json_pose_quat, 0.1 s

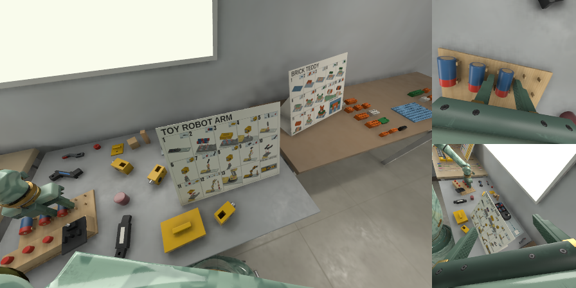R 479 -233 557, 22 82 -53, 91 3 42, 110. L 254 563 24, 0 1 -100, 61 -79 -1, 39. Base. Head 7 51. Camera 177 9 563, 62 7 -78, 11 -99 0
{"right": {"position": [0.479, -0.233, 0.557], "rotation": [0.186, -0.534, -0.694, -0.446], "gripper": 0.110}, "left": {"position": [0.254, 0.563, 0.024], "rotation": [0.004, -0.946, -0.324, 0.000], "gripper": 0.039}, "base": [0.000, 0.000, 0.000], "head": [0.114, 0.894]}

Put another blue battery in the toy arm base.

{"right": {"position": [0.480, -0.233, 0.557]}, "left": {"position": [0.255, 0.563, 0.024], "gripper": 0.000}, "head": [0.114, 0.892]}
